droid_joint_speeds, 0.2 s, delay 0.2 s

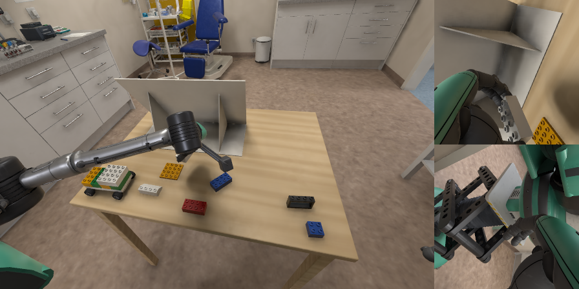R joints 52 61 -22 133 136 -107 -106, 271 -160 240, 5 47 -88, -99 11 0, 76, tips 15 1 124, 24 92 125, 6 92 125, -10 40 66, -21 39 60. L joints 60 59 -57 127 22 -97 38, 504 272 112, 4 55 -84, -100 8 0, 58, tips 15 -10 124, 24 -82 125, 6 -82 125, -10 -43 56, -22 -41 51. Torso joints 179. Base. Head 20 32. Camera 175 31 489, 68 29 -68, 33 -94 -7

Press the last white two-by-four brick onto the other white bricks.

[0.02, -0.01, 0.00, -0.01, 0.01, 0.00, 0.01, 0.21, 0.000, 0.000, 0.000, 0.000, 0.000, 0.000, 0.000, 0.000, 0.000, 0.000, 0.000, 0.000, 0.000, 0.000, 0.000, -0.24, 0.91, 0.11, 0.31, 0.23, 0.46, 0.28, 0.55, 0.000, 0.000, 0.000, 0.000, 0.000, 0.000, 0.000, 0.000, 0.000, 0.000, 0.000, 0.000, 0.000, 0.000, 0.000, -0.003, 0.000, 0.000, 0.00, 0.00, 0.00]
